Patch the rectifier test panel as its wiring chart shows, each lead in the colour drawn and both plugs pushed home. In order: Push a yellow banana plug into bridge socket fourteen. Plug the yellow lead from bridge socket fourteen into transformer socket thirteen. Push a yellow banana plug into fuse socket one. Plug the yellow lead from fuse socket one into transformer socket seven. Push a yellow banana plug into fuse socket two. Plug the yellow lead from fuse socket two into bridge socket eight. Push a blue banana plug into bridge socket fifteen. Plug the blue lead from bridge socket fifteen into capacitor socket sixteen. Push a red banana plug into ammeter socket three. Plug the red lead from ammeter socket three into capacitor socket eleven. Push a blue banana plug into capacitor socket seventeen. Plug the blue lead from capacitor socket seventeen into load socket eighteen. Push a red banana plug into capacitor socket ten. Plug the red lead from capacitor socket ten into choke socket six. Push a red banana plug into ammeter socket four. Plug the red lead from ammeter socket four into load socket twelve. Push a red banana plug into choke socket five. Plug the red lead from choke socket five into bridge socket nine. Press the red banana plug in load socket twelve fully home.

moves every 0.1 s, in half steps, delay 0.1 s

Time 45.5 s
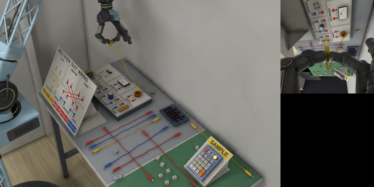C541 R460757647509594467593504538003t500486658i530594677m500512661r470594676e401633586

R415578509477516488500
R425590509477516488500
R438598509477516486500
R449604508478514484500
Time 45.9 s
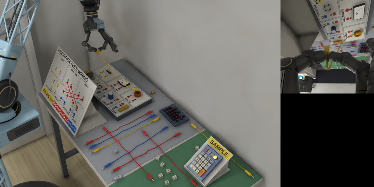C541 R443773649513586451597501526003t500486658i530595676m500512661r470594676e397643602

R460612507478514484500
R468614508478514484500
R475612504482512485500
R480602504485510487500e494592570
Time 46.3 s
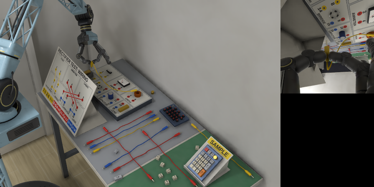C541 R436795650516576437598493517003t500486658i530595676m500512661r470594676e394662621

R487588502491506490500e499578552
R493576502494504494500e502564539
R498566499e506550527
R499550497t500517487i500498500m500474481r500499500
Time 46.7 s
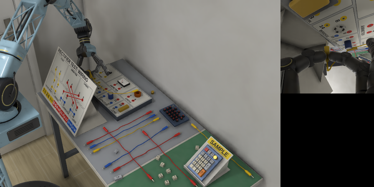C541 R433813650517570431598488513003t500486658i530595676m500512661r470594676e394676630

R503526499t500514490i500496501m500478486r500496502
Rt500512491m500481487r500497501
Rt500509493m500486491
Ri500501500r500501500
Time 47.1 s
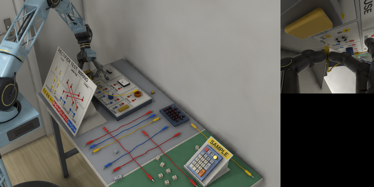C541 R433818650518570431598488513003t500486658i530591677m500512661r470591678e394678631

R500500500i500502499r500502499
hold
hold
Ri500501500r500502499
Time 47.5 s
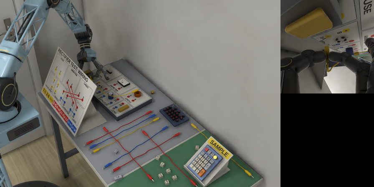C541 R433818650518570431598488513003t500486658i530593677m500512661r470592677e394678631

hold
hold
hold
R514458496510500501500
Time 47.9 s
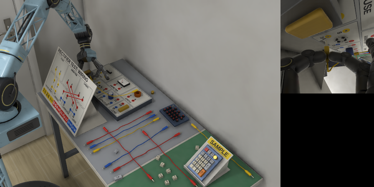C541 R433818650518570431598488513003t500486658i530594677m500512661r470594676e394678631

R528418491521500505500
R540386486529500508500t500511493i500501500m500483489
R541386484529500508500t500510493m500484490
R542386489529500508500t500512492m500481488
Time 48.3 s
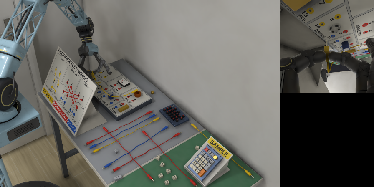C541 R439802648515580442599490512003t500486658i530595677m500512661r470594676e397657616

R542386487527500507500t500514490m500478485
R552388484527502507500t500516489m500476483e518412396
R558394484528502510500t500518488m500473481
R567398482528500510500t500519486m500471478
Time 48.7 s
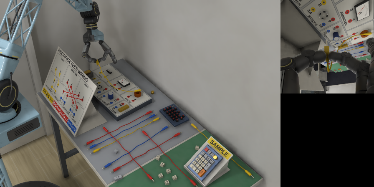C541 R448780647511590459599492510003t500486658i530595677m500512661r470594676e400639596

R570400479529500508500
R572404480527500507500
R573406482527502507500
R578408482525502508500
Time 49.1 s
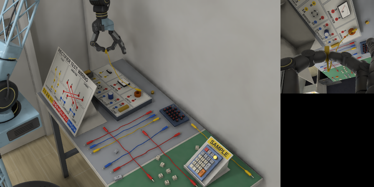C541 R462760643506597478599496509003t500486658i530595677m500512661r470594676e402629578

R580408482523500506500
R578412488521500505500
R575416498520500504500
R570436513
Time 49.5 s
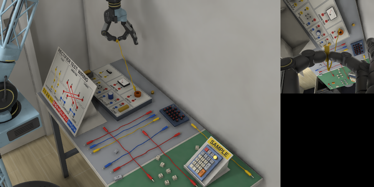C541 R477742641502600494600498508003t500486658i530595677m500512661r470594676e405625567

R565460526
R553492537496500501500
R540516537492500499500
R523522525492500497500
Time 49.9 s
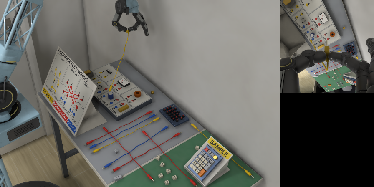C541 R489735646501600495600500508003t500486658i530595677m500512661r470594676e412631573

Rt500517487i500499500m500473480
Rt500515489i500498500m500476483r500499501
R499498497t500512492i500496501m500481488r500495502
Rt500509494m500485491r500496502
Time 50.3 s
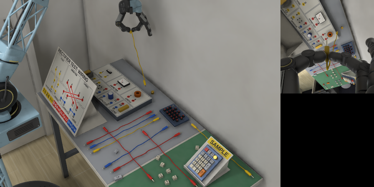C541 R491738648502600493600499508003t500486658i530593677m500512661r470594676e413633575

R499502502i500499500r500499500
Ri500502500r500502499
hold
R487520500492500497500
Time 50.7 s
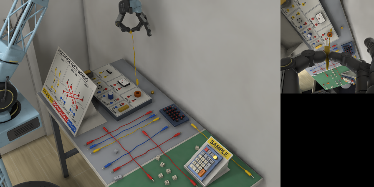C541 R491738649502600493600499508003t500486658i530593677m500512661r470592677e413633575

R472550501484500497500
R446568505477500494500i500501499r500502500
R426568507475500494500
R405558506475500494500t500512492m500482488
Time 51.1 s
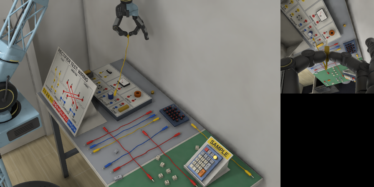C541 R484748649504598482600497508003t500486658i530594677m500512661r470594677e410635582

R392552506475500494500t500514491m500479486
R391554505475500494500t500515489m500476483e458508543
R392558506475500494500t500517488m500473481e463516547
R401568505475500494500t500519486m500471478e468526557
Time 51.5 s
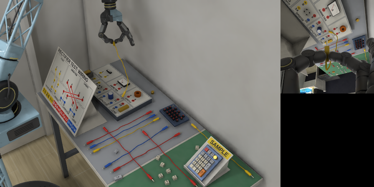C541 R463759649509593465599494509003t500486658i530595676m500512661r470595677e401636591

R410580505475500494500e473536567
R418592506475500494500
R429598504475498494500
R440606503474500496500
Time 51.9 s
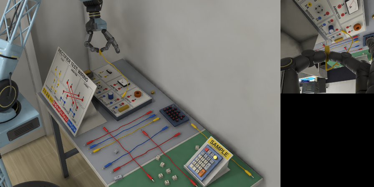C541 R446775650513586450599491510003t500486659i530595676m500512661r470594677e396645605

R451612502477500494500
R459614503479500495500t500518487i500499500m500472479
R464610501479500495500t500519486m500471478
R473598499482500496500t500517487m500473480r500499500
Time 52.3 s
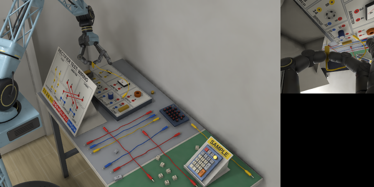C541 R436797650516575436599489512003t500486659i530594676m500512661r470594677e394663622

R483588501491498497500t500514490i500496502m500478485r500497501e501574547
R494572500496498499500t500511493i500494503m500483489r500496502
R498564499t500510494i500497501m500485491r500497501
R500544500t500511493i500501500m500483489r500500499
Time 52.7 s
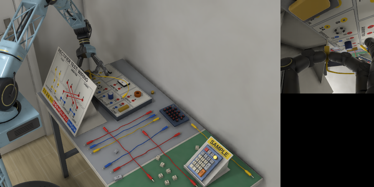C541 R433813650518570431598488513003t500486659i530589678m500512661r470591678e395677630

Rt500509494i500504499m500485491r500502499
Rt500510493i500504499m500484490
Rt500509494i500502499m500485491r500502499
Ri500501499r500501499
